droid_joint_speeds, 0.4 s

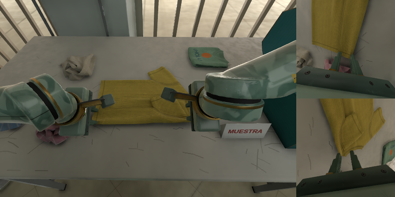R joints 136 30 -122 141 -135 82 0, 434 -125 64, 43 0 -90, 90 1 43, 28. L joints 85 49 -76 144 98 -123 41, 433 169 41, 42 -1 -91, -91 1 -42, 27. Torso joints 186. Base. Head 0 52. Camera 213 0 410, 62 0 -79, 0 -100 0

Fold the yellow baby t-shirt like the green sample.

[0.02, 0.03, 0.14, -0.40, 0.60, -0.11, -0.55, 0.70, 0.23, -0.05, 0.08, -0.32, 0.52, 0.02, -0.20, 0.75, 0.000, 0.000, 0.000, 0.000, 0.00, 0.00]
